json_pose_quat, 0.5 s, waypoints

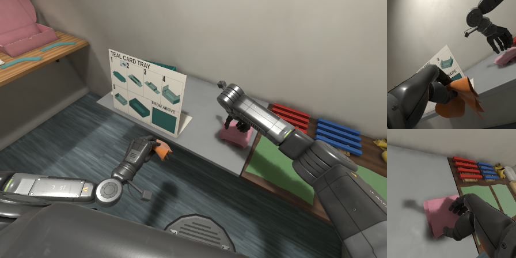R 543 -45 871, -4 19 -98, 51 -84 -19, 45, tips 14 17 124, 21 77 126, 4 77 125, -13 77 122, -27 79 110. L 339 238 910, 70 -10 -71, -70 8 -71, 4, tips 15 -35 125, 21 -54 127, 3 -54 127, -13 -48 122, -28 -49 110. Base. Head 14 52. Camera 68 20 1432, 59 15 -80, 24 -97 0
{"right": {"position": [0.543, -0.045, 0.871], "rotation": [0.099, -0.960, -0.263, -0.006], "gripper": 0.045, "thumb": [0.014, 0.017, 0.124], "index": [0.021, 0.077, 0.126], "middle": [0.004, 0.077, 0.125], "ring": [-0.013, 0.077, 0.122], "little": [-0.027, 0.079, 0.110]}, "left": {"position": [0.339, 0.238, 0.910], "rotation": [0.249, -0.610, 0.693, -0.292], "gripper": 0.004, "thumb": [0.015, -0.035, 0.125], "index": [0.021, -0.054, 0.127], "middle": [0.003, -0.054, 0.127], "ring": [-0.013, -0.048, 0.122], "little": [-0.028, -0.049, 0.110]}, "base": [0.000, 0.000, 0.000], "head": [0.245, 0.909]}

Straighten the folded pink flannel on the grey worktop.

{"right": {"position": [0.545, -0.043, 0.861], "rotation": [0.109, -0.968, -0.227, -0.007], "thumb": [0.015, 0.017, 0.124], "middle": [0.004, 0.076, 0.125]}, "left": {"position": [0.346, 0.276, 0.903], "rotation": [0.254, -0.618, 0.687, -0.286], "gripper": 0.000, "thumb": [0.020, -0.074, 0.106], "index": [0.019, -0.031, 0.116], "middle": [0.005, -0.041, 0.120], "ring": [-0.013, -0.047, 0.121]}}
